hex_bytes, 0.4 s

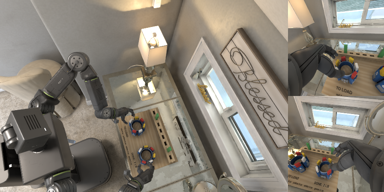R 65 995 64, -10 82 57, 98 -1 17, 30, tips 13 18 105, 20 61 106, 5 61 105, -8 34 56, -18 33 50. L -20 1075 338, 43 84 -33, -60 0 -80, 50, tips 13 -8 105, 20 -71 106, 5 -71 105, -8 -35 54, -18 -33 49. Base. Camera 2045, 6 91 42, 100 -6 0

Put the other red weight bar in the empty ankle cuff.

80B7FB8038008008009F28008008008008008008008008008008008008008008006D878A6CC71083F96A5F480080080080080080080080080080481180E80B80380C800800800
